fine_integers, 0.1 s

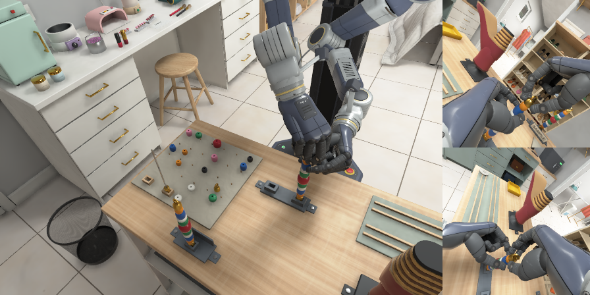R 562 125 193, 0 0 -100, 45 89 0, 12, tips 15 32 125, 24 59 126, 6 59 126, -10 41 66, -21 39 60. L 558 129 155, 78 -60 -18, -61 -79 0, 6, tips 15 -33 124, 15 -62 125, 7 -45 63, -10 -43 56, -22 -41 51. Base. Camera 992 237 652, -55 -45 -71, -55 83 -9
56214,12544,19270,7277,30520,-23,1173,1476,3224,12458,2379,5917,12575,634,5876,12565,-975,4056,6584,-2134,3913,5976,55780,12889,15533,20236,-6823,16919,553,1516,-3287,12407,1539,-6186,12479,664,-4494,6293,-1022,-4295,5612,-2179,-4127,5081,0,0,0

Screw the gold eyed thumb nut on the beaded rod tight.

56229,12553,19198,8141,30311,-33,0,1576,4102,12203,2279,5711,12426,631,5336,12381,-975,4057,6286,-2033,3913,5677,55814,12911,15509,20254,-6821,16912,0,1531,-4638,11988,1729,-4842,12013,660,-4505,6300,-1058,-4242,5590,-2101,-4047,5128,-2,4,3
